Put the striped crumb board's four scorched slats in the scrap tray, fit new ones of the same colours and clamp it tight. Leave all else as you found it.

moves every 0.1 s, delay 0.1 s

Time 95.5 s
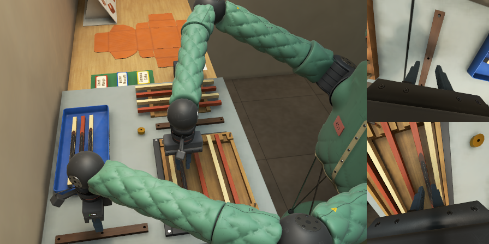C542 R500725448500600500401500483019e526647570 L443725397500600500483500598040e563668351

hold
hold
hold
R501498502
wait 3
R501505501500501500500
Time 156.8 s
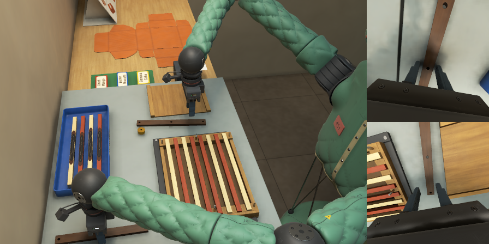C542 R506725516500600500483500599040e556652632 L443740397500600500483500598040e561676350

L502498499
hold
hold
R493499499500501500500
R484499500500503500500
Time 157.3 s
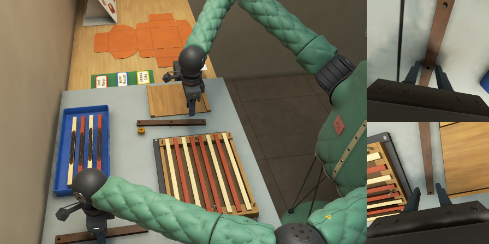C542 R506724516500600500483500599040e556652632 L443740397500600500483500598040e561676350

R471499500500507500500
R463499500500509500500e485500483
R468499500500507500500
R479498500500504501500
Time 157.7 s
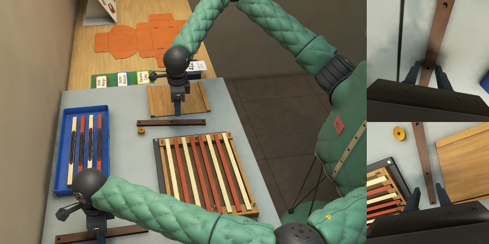C542 R491725516501600500494500600040e551652627 L443740397500600500483500598040e561676350

R490497500500502501500
hold
hold
R501499500
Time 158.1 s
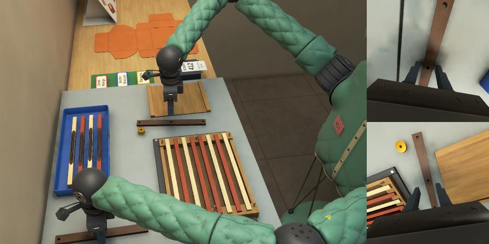C542 R488725517500600500496500600040e551652626 L443740397500600500483500598040e562676350

hold
hold
hold
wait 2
R502503499
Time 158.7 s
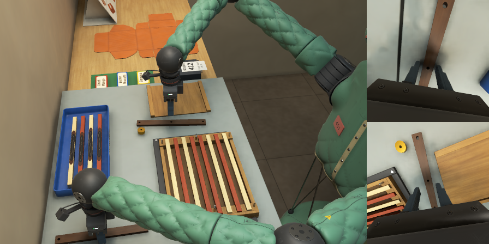C542 R488725517500600500496500600040e551652626 L443740397500600500483500598040e561676350

R502509499
R501517499
R501524499
R502525499e490509493
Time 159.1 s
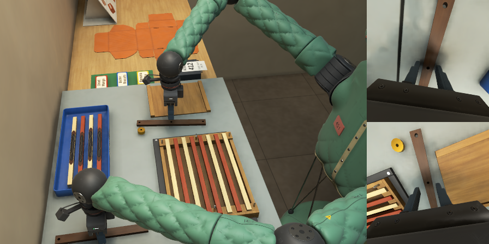C542 R488733517500600500496500600040e549655626 L443740397500600500483500598040e561676350

R502521500
R501514499
R501508500
R501503499
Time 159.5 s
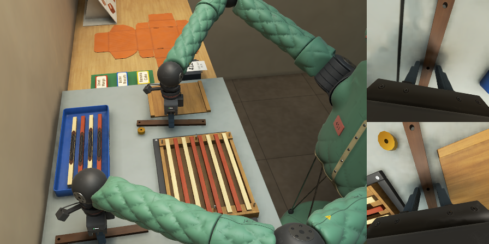C542 R489740517500600500496500600040e548657626 L443740397500600500483500598040e562676350

hold
R501498499
hold
R501498500500500500475 L501499499500500500475
hold
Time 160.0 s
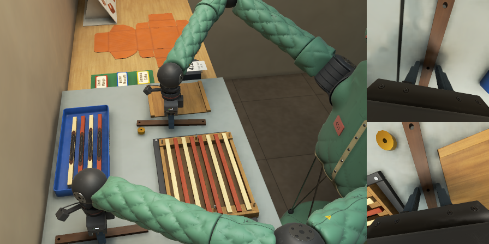C542 R488740517500600500496500600040e548657626 L443740397500600500483500598040e561676350

hold
L502498500
hold
hold
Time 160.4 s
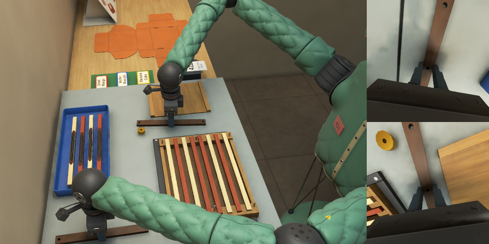C542 R488740517500600500496500600025e548657626 L443740397500600500483500598025e561676350

R501497499 L501497499
R501491499 L501491499
R502482499 L501481499
R502467499 L502465500
R504456497e502484493 L507454501
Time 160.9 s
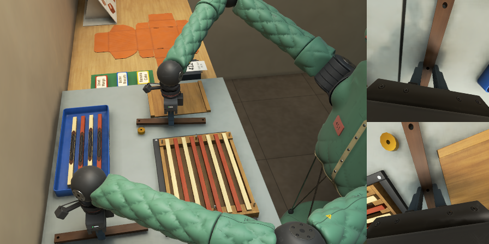C542 R489735517500600500496500600025e549655626 L443735397500600500483500598025e562672350

R515457483500498500500 L525457504
R527465467501495500500 L546469508e521483480
R535480455501494500500 L559483510e527489472
R538493452500494500500 L563494511e528495471
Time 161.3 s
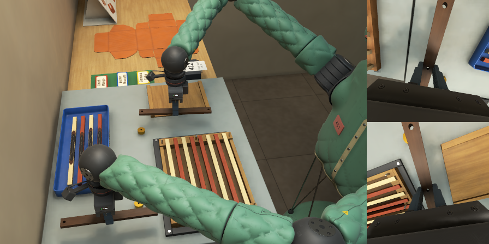C542 R496719507500600500491500600025e549646619 L457719400499600499483500598025e573663340

R536504456500495499500 L565500512500501499500e528498472
R530509464500496499500 L564500513e526498476
R518513478 L565499514e526500477
R508513491499499500500 L566499514e526501478
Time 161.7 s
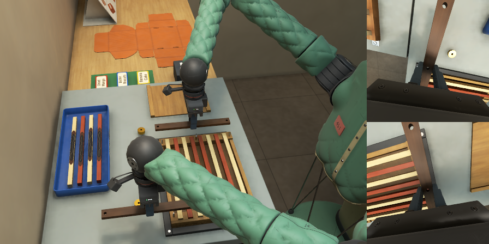C542 R509721491500600501485499599025e544642610 L481719404499600499484501599025e584661330

R502507499 L565499514e525501480
L565500514e524502482
R501499501 L559503512e521504484
L551507511e516505488
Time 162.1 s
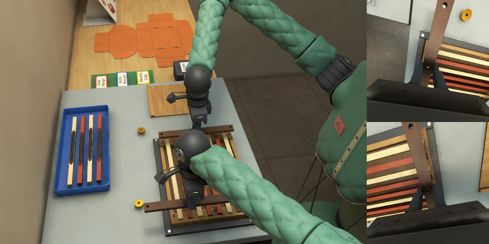C542 R511725488500600500484500599025e542643608 L509719410499600499484501599025e598660320

L531512507e507506493
L513514503
L504509502
hold
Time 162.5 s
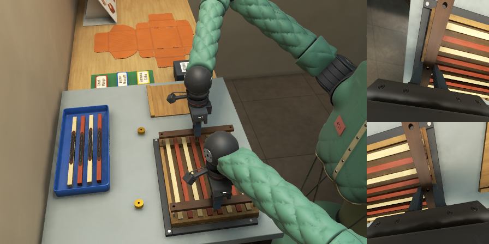C542 R511725488500600500484500599025e542643608 L524724413500600500484500599025e604662316

hold
hold
hold
R501499501
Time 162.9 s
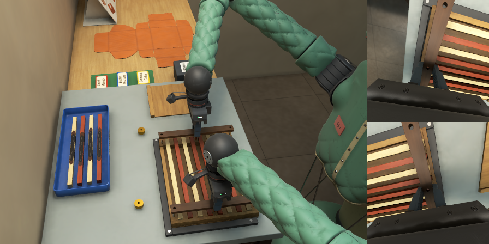C542 R511725488500600500484500599025e542643608 L524725413500600500484500599025e604662316

L500499501
R501499502 L500499502
hold
hold
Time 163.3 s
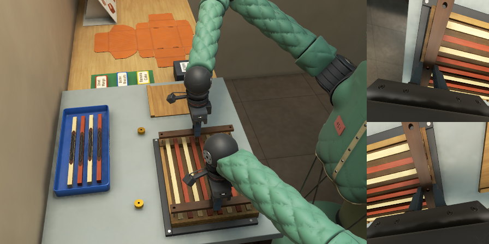C542 R511725488500600500484500599025e542643608 L524725413500600500484500599025e603662316

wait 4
R500500500 L500500500
R500502500 L500502500501501500500
R501504501500500501500 L500504501
R501504501 L500504501
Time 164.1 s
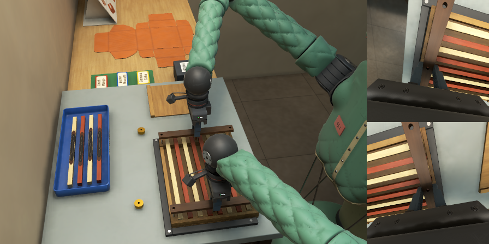C542 R511726488500600500484500599025e542644608 L523726413500600500484500599025e603663316

R501504501 L501503501
R501504501 L501503501
R502503500 L501504501
R502504500 L501504501
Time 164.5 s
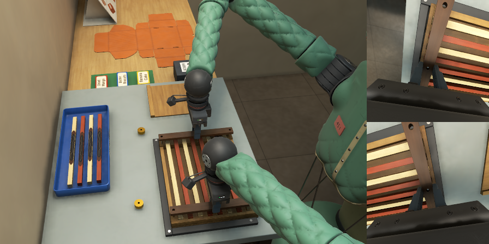C542 R511728488500600500484500599025e542645608 L523728413500600501484500599025e603664315

R501503500 L501503501
R500501501 L501501500
hold
R500499502 L502499500
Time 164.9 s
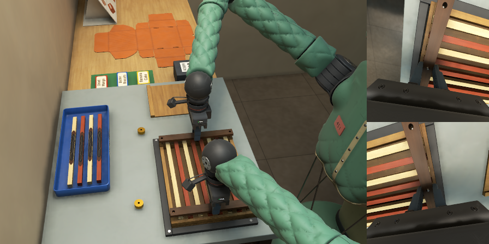C542 R511730488500600500484500599025e541645608 L523730413500600501484499599025e603665315

R500500502
R501502501 L501501500
R501503500 L500503501
R501503500 L500504501
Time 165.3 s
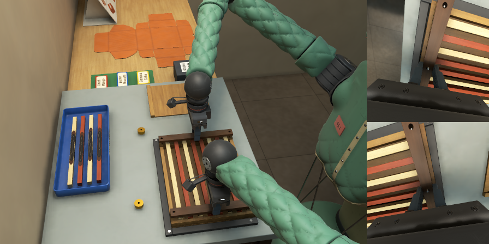C542 R511730489499600500484500599025e541646608 L524730413500600501484499599025e603665315

R501502500 L501503501
hold
hold
R501499501500500500515 L501499500500500500515
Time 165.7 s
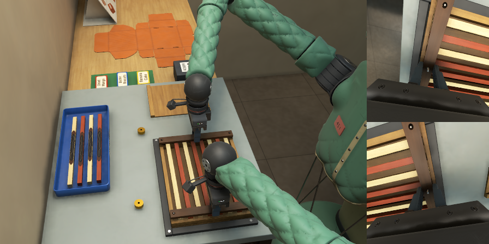C542 R511732488500600500484500599025e541646608 L523732413500600500484500599025e602666315

hold
R501499500
hold
L501497501
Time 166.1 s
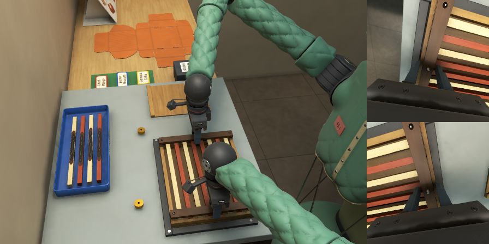C542 R511732488500600500484500599040e540646608 L523732413500600500484500599040e602666315

R501493501 L501492501
R500486501 L500486501
R494476503500497500500e503495499 L493476502500496500500e492489508
R486469505500494500500e503495500 L484470504500491500500
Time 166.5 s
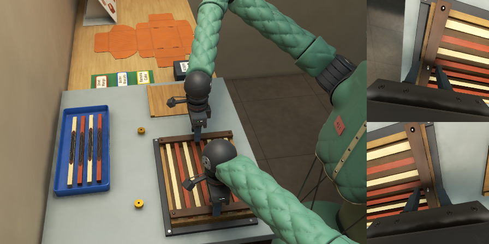C542 R511728488500600500483500599040e541646608 L523728413500600500484500599040e603665315

R469475510500487500500e498504501 L470475507500481500500
R453487516500479500503e492515501 L459488508499472500503
R444496518500474500500e489519499 L452496509499467500500
R444499518500474500500e488520497 L452498509500467500500
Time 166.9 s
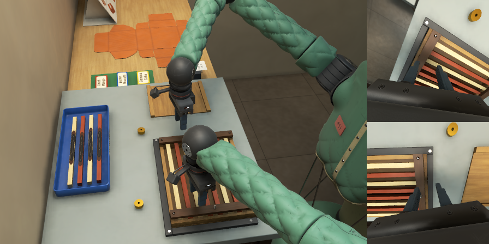C542 R491720494500600500455500589043e541648610 L505720416501600500447500585043e593657325

R445498517500474501500e486520493 L453497509500466501500
R447499517500474501500e485519490 L455498509500466501500
R454506515500477501500e485518489 L455499508500467501500
R463513512500482501500 L454501508500468501500
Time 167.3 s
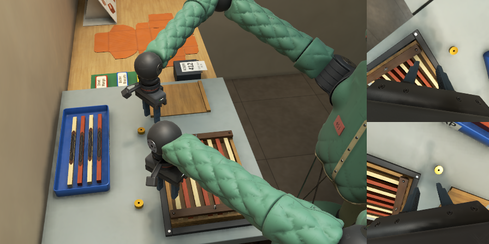C542 R470720501501600500428500569043e538653609 L487720420501600500415500552043e583654334

R477514507500489501500 L457506507500470501500
R491512502500495501500 L463512506500474500500
R498507500 L476513504500482500500
L491513502500493501500
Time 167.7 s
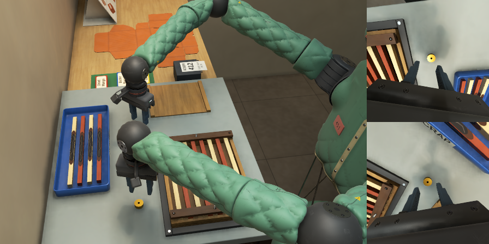C542 R461727504500600500418500558043e534659607 L468725423501600500401501511043e570655348

L499507499500498501500
L501501499
hold
hold
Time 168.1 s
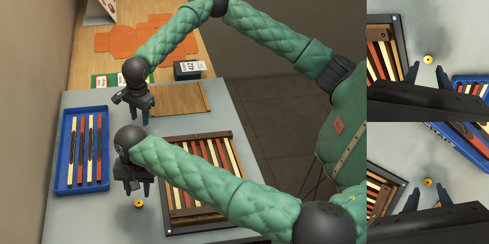C542 R461727504500600500418500558043e534659607 L467727423501600500400500509043e569656348

hold
hold
R502498498 L502498499
R502497497 L502498498
hold
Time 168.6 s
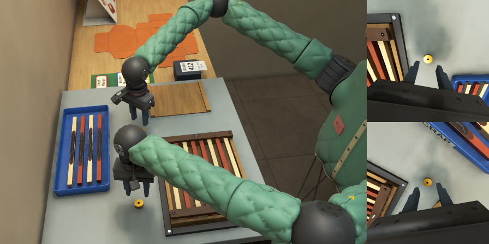C542 R461727504500600500418500558043e534659607 L467727423500600500400500509043e569656349

hold
hold
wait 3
R501505500 L501505499
R502513500 L501513499
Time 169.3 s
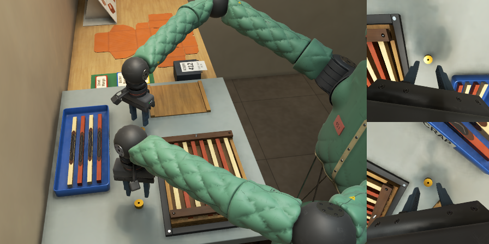C542 R461727503500600500418500558043e534659607 L467727423500600500400500509043e570656348

R502522500 L501522499499500501500
R502528500 L501527498
R501522500e493511493 L501522499
R502512500 L501513499e492510505
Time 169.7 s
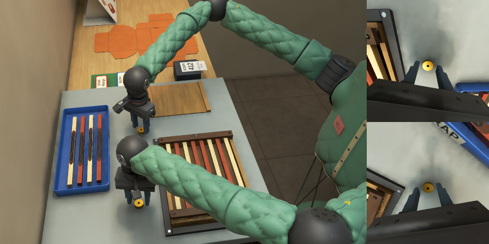C542 R461738504500600500418500558043e533663608 L467738422500600500400500509043e568660348

R503504500 L502504499
R502499500500500500500
hold
hold
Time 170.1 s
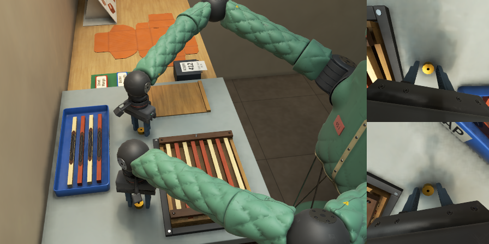C542 R462740504500600500418500558043e533664607 L467740422500600499400500509043e568661348

hold
hold
R501498499500500500472 L501499500500500500472
hold
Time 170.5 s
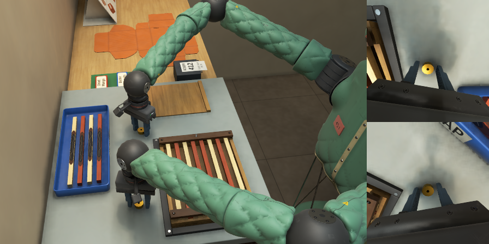C542 R461740504500600500418500558043e533664607 L467740422500600499400500509043e568661348

hold
hold
hold
hold
R501495500 L501495499
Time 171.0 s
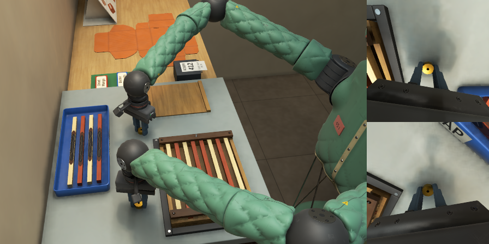C542 R461740504500600500418500558025e533664607 L467740423500600499400500509025e568661348

R501488500 L501488499
R502476499 L503474499
R503462499500498500500 L505459499
R509460497500490500500 L519458498
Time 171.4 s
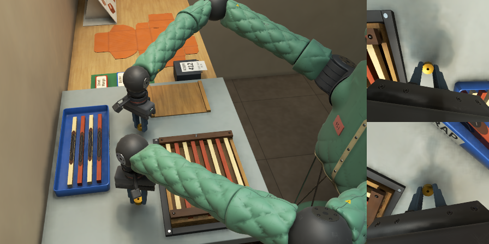C542 R461733504500600500418500558025e533662608 L467733422500600499400500509025e569659348

R518469494500478500500 L541469495
R524481492501470500500e500498497 L557482492e529491473
R527488490501466500500e499501498 L563492492501500499500e532494471
R528494490500466500500e498505500 L564497493e531499472
